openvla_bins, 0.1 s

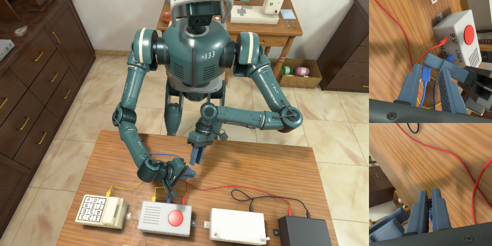R 29 206 816, 72 22 66, -54 77 33, 7. L 43 152 806, -23 95 21, -65 1 -76, 27. Base. Camera 888, -2 -55 -83

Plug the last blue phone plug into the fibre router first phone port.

130 131 125 131 134 129 0 126 130 129 128 128 128 62 128 128 128
